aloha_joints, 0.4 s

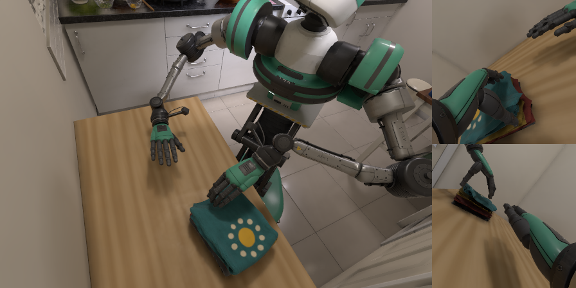R joints -2 57 -16 104 141 -29 -96, 467 -200 829, 41 52 -75, 47 58 66, 30, tips 56 104 74, 27 144 96, 5 153 102, -18 145 98, -40 123 85. L joints 66 47 -81 126 21 -64 64, 464 30 882, 20 -9 -98, -90 38 -22, 96, tips 15 12 123, 21 -106 124, 3 -106 125, -13 -107 122, -28 -105 102. Torso joints 249. Base. Camera 788 138 1485, -57 -30 -76, -57 81 11
[1.150, 0.817, -1.415, 2.192, 0.372, -1.112, 1.125, 1.00, 0.015, 0.012, 0.123, 0.021, -0.106, 0.124, 0.003, -0.106, 0.125, -0.013, -0.107, 0.122, -0.028, -0.105, 0.102, -0.038, 0.997, -0.272, 1.819, 2.466, -0.515, -1.684, 0.31, 0.056, 0.104, 0.074, 0.027, 0.144, 0.096, 0.005, 0.153, 0.102, -0.018, 0.145, 0.098, -0.040, 0.123, 0.085, 0.249, 0.000, 0.000, 0.000]

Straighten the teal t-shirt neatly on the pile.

[1.215, 0.839, -1.400, 2.240, 0.468, -1.163, 1.107, 1.00, 0.015, 0.012, 0.123, 0.021, -0.106, 0.124, 0.004, -0.106, 0.125, -0.013, -0.107, 0.122, -0.028, -0.105, 0.102, -0.037, 0.995, -0.273, 1.816, 2.466, -0.516, -1.685, 0.31, 0.057, 0.104, 0.074, 0.027, 0.144, 0.096, 0.004, 0.153, 0.103, -0.018, 0.145, 0.097, -0.040, 0.122, 0.086, 0.250, 0.000, 0.000, 0.000]
